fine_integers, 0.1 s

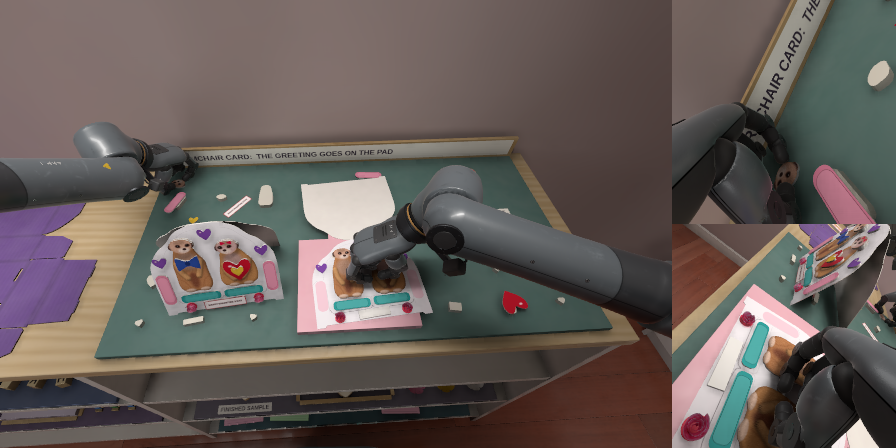R 430 -71 27, 0 -6 -100, 6 100 -6, 1, tips 17 32 108, 25 57 109, 6 44 75, -13 40 67. L 694 369 13, 13 20 -97, -90 43 -3, 10, tips 17 -27 108, 25 -63 109, 6 -45 65, -13 -42 58. Base. Camera 126 -1 554, 63 0 -77, -1 -100 0
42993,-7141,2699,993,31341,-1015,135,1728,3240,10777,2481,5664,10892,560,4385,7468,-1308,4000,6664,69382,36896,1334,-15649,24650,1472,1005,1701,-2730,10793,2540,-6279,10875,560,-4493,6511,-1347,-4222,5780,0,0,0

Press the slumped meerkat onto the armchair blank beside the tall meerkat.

43007,-7141,2786,993,31347,-1020,470,1728,2847,10777,2532,6370,10899,560,4412,7502,-1343,3997,6676,69428,36925,1160,-15647,24651,1475,0,1864,-3138,10677,2533,-5806,10682,560,-4494,6501,-1324,-4148,5819,4,0,4
